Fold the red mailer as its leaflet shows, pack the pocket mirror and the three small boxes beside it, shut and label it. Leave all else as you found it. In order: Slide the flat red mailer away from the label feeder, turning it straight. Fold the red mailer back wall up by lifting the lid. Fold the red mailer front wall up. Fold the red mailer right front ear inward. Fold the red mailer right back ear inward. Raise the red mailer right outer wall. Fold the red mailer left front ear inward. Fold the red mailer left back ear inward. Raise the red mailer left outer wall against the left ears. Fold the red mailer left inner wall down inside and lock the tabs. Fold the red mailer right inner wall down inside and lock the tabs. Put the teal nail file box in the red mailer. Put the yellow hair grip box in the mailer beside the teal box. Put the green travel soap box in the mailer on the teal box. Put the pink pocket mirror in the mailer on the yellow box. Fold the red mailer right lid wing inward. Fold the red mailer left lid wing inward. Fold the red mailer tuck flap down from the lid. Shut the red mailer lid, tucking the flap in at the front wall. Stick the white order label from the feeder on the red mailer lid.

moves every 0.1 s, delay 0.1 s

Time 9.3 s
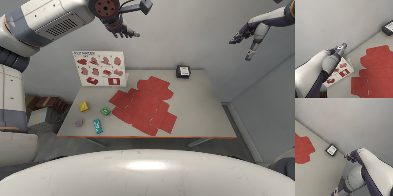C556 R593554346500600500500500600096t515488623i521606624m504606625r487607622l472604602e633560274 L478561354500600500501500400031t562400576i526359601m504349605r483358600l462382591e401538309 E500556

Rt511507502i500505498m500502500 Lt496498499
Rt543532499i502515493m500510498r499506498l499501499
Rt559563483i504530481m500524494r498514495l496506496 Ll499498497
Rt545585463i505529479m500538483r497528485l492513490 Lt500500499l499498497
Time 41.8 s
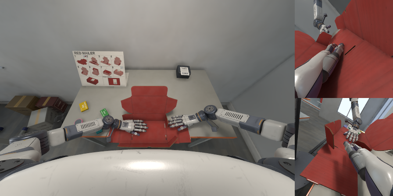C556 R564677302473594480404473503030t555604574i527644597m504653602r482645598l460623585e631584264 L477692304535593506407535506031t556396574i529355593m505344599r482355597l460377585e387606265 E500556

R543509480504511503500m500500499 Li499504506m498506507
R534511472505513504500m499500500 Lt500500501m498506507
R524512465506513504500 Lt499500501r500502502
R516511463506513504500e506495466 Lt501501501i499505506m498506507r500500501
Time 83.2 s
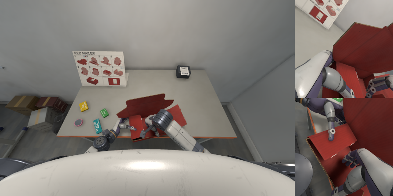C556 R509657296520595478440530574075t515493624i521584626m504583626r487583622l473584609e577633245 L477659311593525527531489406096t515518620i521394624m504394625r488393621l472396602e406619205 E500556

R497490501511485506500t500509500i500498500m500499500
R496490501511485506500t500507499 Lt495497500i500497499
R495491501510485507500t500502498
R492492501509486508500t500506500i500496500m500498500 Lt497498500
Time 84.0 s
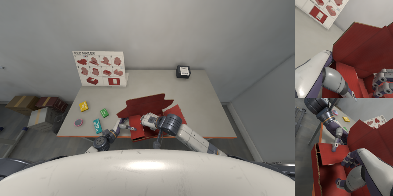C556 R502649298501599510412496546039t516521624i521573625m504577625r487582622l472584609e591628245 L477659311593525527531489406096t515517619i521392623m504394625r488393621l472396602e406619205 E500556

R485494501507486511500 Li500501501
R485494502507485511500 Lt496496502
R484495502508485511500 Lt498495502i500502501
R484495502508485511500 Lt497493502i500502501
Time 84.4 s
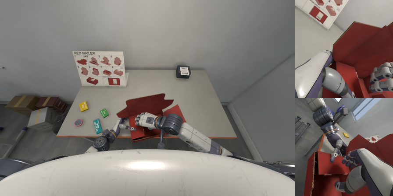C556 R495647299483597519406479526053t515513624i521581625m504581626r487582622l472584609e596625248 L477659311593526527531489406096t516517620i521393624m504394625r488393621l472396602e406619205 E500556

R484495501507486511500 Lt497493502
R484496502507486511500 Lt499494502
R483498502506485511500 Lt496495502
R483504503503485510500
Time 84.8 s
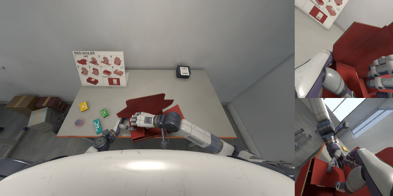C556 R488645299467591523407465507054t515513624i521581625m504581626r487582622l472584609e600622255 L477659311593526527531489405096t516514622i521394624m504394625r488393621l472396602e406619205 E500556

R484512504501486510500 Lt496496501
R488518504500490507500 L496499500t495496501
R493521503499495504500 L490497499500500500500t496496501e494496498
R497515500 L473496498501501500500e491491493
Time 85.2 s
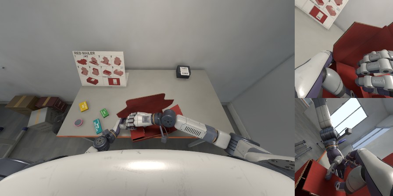C556 R481647300450585519413452487054t515513624i521581625m504581626r487582622l472584609e601618266 L477659310593526527531489405096t516512623i521395624m504394625r488393621l472396602e406619204 E500556

R499508499500499500500 L457495496501502500500t497498500e491488487
R499505499501499498500t500499500 L446496494501502500500i500499500
R497506499501500496500 L445499492501502500500t501502500
R495510498501500491500 L445501492501502500500t502503500
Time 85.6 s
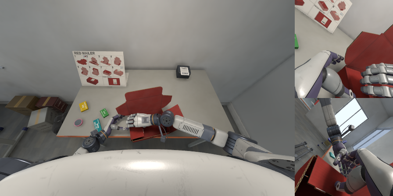C556 R480652301448584517415451484053t515513624i521581625m504581626r487582622l472584609e599618267 L464657309593526526529489405096t513509624i521395624m504394625r488393621l472396602e402614200 E500556

R493514498502500485500 L447500493501502500500t502503500
R492518499503500482500 L458500495e491492497
R492520499503500481500t502498500 L473501497e493494500
R493523499503500482500 L487501498
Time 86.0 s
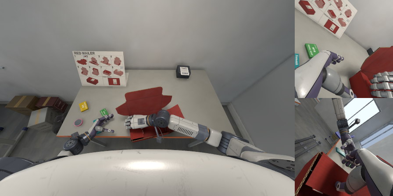C556 R478658300465591520407468483053t514513624i521581625m504581626r487582622l472584609e593621269 L441657306594526523526491404096t515512623i521396625m504394625r488393621l472396602e399611197 E500556

R493524499503500483500
R494524499503500484500 L500500500
R494520499503500486500
R496512499502500491500t502500501
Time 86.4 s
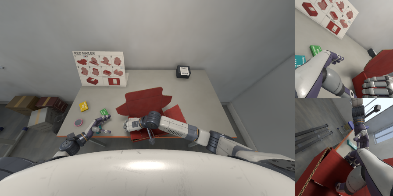C556 R476667300488596524402492482056t514511624i521581625m504581626r487582622l472584609e582625271 L437658305594526523526491404096t515512623i521396625m504394625r488393621l472396602e398610197 E500556

R498505500t502501501
R500501500
Rt502503500
hold
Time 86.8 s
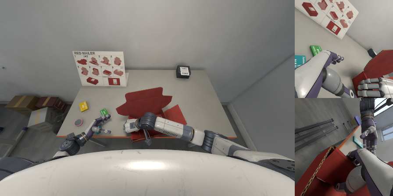C556 R476670300496597525402501482057t515510625i521581625m504581626r487582622l472584609e579625271 L437658305594526523526491404096t515512623i521396625m504394625r488393621l472396602e399610197 E500556

Rt501504500
Rt501503500
hold
L499500499
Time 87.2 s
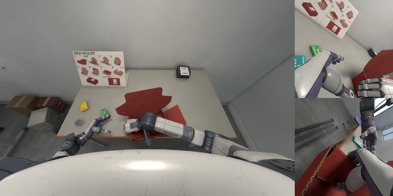C556 R476670300496597525402501482055t516512625i521581625m504581626r487582622l472584609e579625271 L437658305594526523526491404096t515512623i521396625m504394625r488393621l472396602e399610197 E500556

hold
hold
Rt500502500
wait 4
Rt500502499
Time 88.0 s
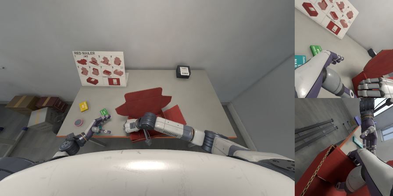C556 R476670300496597525402501482054t515512625i521581625m504581626r487582622l472584609e579625271 L437658305594526523526491404096t515512623i521396625m504394625r488393621l472396602e399610196 E500556

hold
hold
hold
hold
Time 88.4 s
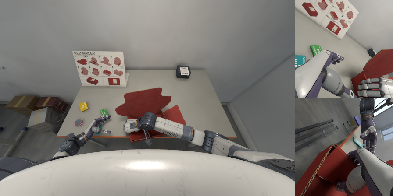C556 R476670300496597525402501482053t515513624i521581625m504581626r487582622l472584609e579625271 L437658305594526523526491404096t515512623i521396625m504394625r488393621l472396602e399610196 E500556

Rt501501501
hold
hold
Rt501500500
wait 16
R499501500500501501500i500496500m500496500r500496500l500496500 L500498498502505504500t500494501i500503501m500504500r500505500l500502501
R498502499500502501500t500500501i500495500m500495500r500495500l500495500 L501496497503509507500t500484502i500512501m500512500r500513500l500508504
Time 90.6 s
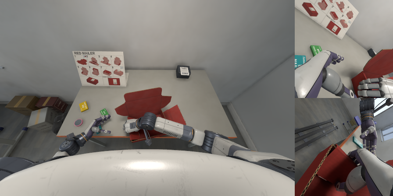C556 R476670300496597525402501482054t515512624i521581625m504581626r487582622l472584609e579625271 L437658305594526523526491404096t515512623i521396625m504394625r488393621l472396602e399610196 E500556

R498502498500502501500t500501500i500495500m500495500r500495500l500495500 L500495496504512510500t500484501m500512500r500513500
R498502498500502501500t500501500i500495500m500495500r500495500l500495500 L501495494504514511500t500488500i500510499m500512500r500513500
R498502498500503501500t501500500i500495500m500495500r500495500l500495500 L501494494504515512500t500490499i500508499m500512500r500513500l500507503
R497502498500503501500i500495500m500495500r500495500l500495500 L501493494504515512500t500487500i500510500m500512500r500513500l500517503
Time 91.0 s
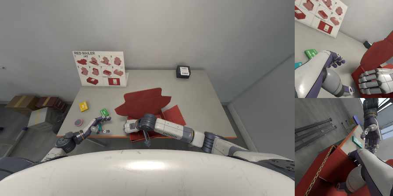C556 R475671299495597525401499485048t514512624i521575625m504575626r487576622l472577609e579626270 L438656302592538508509499400070t515494624i521410625m504409625r488410621l472404606e393607199 E500556

R497502498500503501500i500495500m500494500r500495500l500495500 L501493494505514512500t500485500i500512500m500512500r500512500l500519502
R498502498500503501500i500495500m500494500r500495500l500495500 L501494493505514512500t500488500i500512500m500512500r500512500
R498502498500503501500i500495500m500494500r500498500l500499500 L501494493505515512500t500491500i500512500m500512500r500512500l500511500
R498502498499502501500i500495500m500500499r500501500l500501500 L502494493504515511500t500496500i500509500r500507500l500503500e479483514
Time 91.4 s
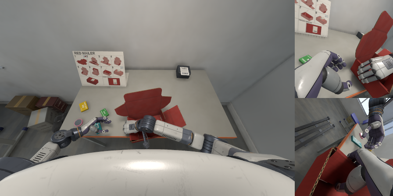C556 R474671298495596526401498489044t514509625i521568625m504568626r487570622l472571609e578627267 L438654299584553493489505401040t515479624i521424625m504424625r488426621l472424609e385601203 E500556

R498502499499502500500i500495500 L502494494504515511500t501493498i500505499m500502499l500504500
R499502499500502499500i500495500m500502500 L502494494504514512500t500498500i500505500m500504500r500503500l500504500
R499501499501502498500t501503500i500499500r500499500 L501493494505514512500t500497500i500503500m500502500l500504500
R499500499500502496500t502518498i500494498m500496499r500498499l500499500 L502494492505514511500t501485496i500509498m500505499
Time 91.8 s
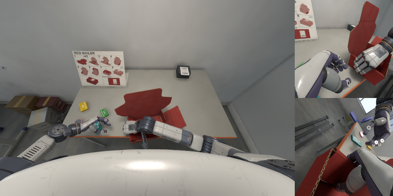C556 R473672298497597525400499492042t514510625i521564626m504569625r487572622l472573609e577628266 L438652296571567481468507406027t516473624i521432625m504431625r488432621l472430609e377594209 E500556

R498500499500502495500t504533493i499486495m500492497r500496499l500498500 L502494493504515511500t500497499i500503499m500501499
R498500500500501495500t505542488i499480492m500489496r500495499 L502494493504515512500t501488497i500507498m500504499
R499500501501501496500t502526493m500493498l500498500 L502494494504514512500t499504502i500498501m500500501
R499499501501501496500t501516496i499481494m500491499 L503494492505514512500t500495499i500502500m500502500
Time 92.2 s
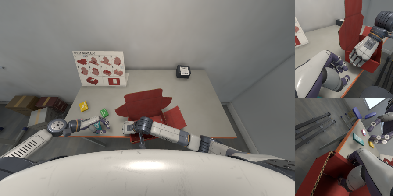C556 R473672298503597526400504494019t515528622i521560624m504563623r487568621l472571609e574629266 L438650293557578473450506414014t516465622i521438624m504434624r488433621l472431609e371587215 E500556

R499499500500501497500i499481494r500498500l500498500 L503494492505514511500t499510503i500494502m500499501
R500499500500501498500t500516495i499481493m500491498 L503494492504515511500t499508502
R500500500t501520494i499481493m500492498l500498500 L503495492504515512500
L503495492504515512500i500499500
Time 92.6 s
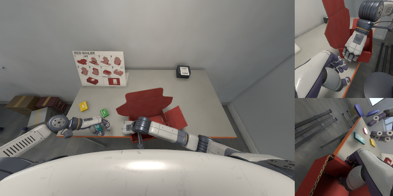C556 R473672298507596526400509495013t515528623i520554624m504557624r487565621l472569609e571629267 L438648289534588468431501428022t515471624i521434626m504434625r488433621l472431609e366579221 E500556

Rt501522493m501493498r500499500l500498500 L503495492504514511500
Rt502523493i503482493m501494498 L503495492504514511500
L503495491505515512500
Ri502482493m500494498r500499500l500498500 L503495491505514512500
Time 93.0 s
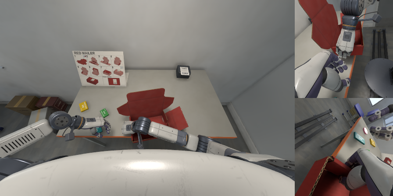C556 R473672298507596526400509495005t514532623i517550624m505553623r487564621l472567609e571629266 L439646286513594469418492443023t515472625i521434625m504434625r488433621l472431609e363574228 E500556

Rt501521492 L502495492504513511500
L502496494503511509500
Rt500523492m500494498r500499500l500498500
hold
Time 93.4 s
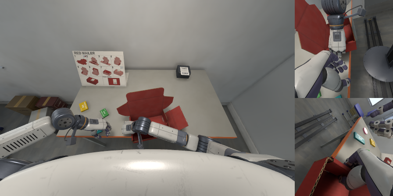C556 R473672298507596526400509496005t515531623i521549625m504552624r487563621l472565609e571629266 L439645283494596474411483457023t515472625i521434625m504434625r488433621l472431609e363574232 E500556

L500500499500500500500
hold
Ri498485493m501494497r500499500l500498500 L500500500
hold
hold
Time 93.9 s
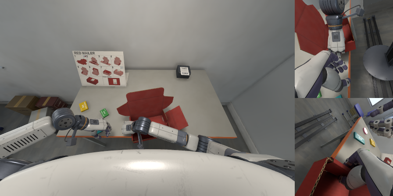C556 R473672298507596526400509496005t515531624i521549625m504552624r487562621l472564609e571629266 L439645283494596474411483457023t515472625i521434625m504434625r488433621l472431609e363574232 E500556

Rt500526490m500493496r500498500l500498500
R500499499t500529488i496483492m500492496
Rt501533485i496481490m500491495r500497500l500498500
Rt501531487i496482491l500498500
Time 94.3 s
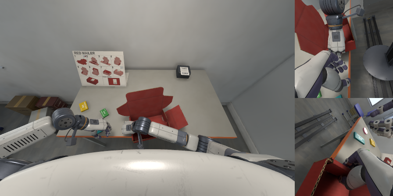C556 R473672298507596526400509496004t514531624i523548625m504552624r488560621l472561609e571629266 L439645283494596474411483457023t515472625i521434625m504434625r488433621l472431609e363574232 E500556

Rt501523492i498485493m501493497
Rr500499500
R500500501m501493496r500499500l500499500 L500500505500501500500
R500499502 L500500514500503500500
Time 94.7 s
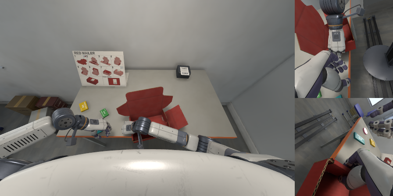C556 R473672297507596526400509496005t513531624i521549625m504552625r488558621l472559609e571629266 L439645283494596474411483457023t515472625i521434625m504434625r488433621l472431609e363574232 E500556

R499499510500501500500 L501501524500504500500
R498499522500503501500t501524491r500499500l500499500 L502501529501505500500
R497500532500505501500 L502501532501505500500
R496500536500505501500 L501501533501505500500
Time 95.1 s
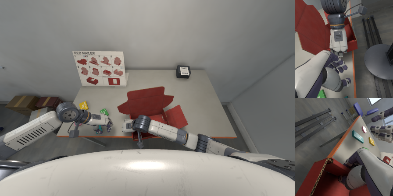C556 R473671302507596526400508497005t513531624i521549625m504552624r488557621l472558609e571629268 L439645291492596475409483461023t515472625i521434625m504434625r488433621l472431609e366584236 E500556

R496499538500505502500 L501501533500505500500
R496499538500505502500r500499500l500499500 L501501533501505501500
R496499538500506502500 L502501533501505501500
R497500538501506501500 L502501532501505500500
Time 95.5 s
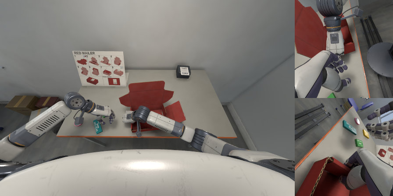C556 R471671317507597525400506505005t513531624i521549625m504552624r488556621l472557609e567626274 L439645305490597476407483468023t515472625i521434625m504434625r488433621l472431609e373595246 E500556

R497500538501506502500 L501501532501505500500
R497499538501505502500r500499500l500499500 L501501533501505500500
R497501533500505502500 L502501533501505501500
R497503526500504501500 L502501533501505501500
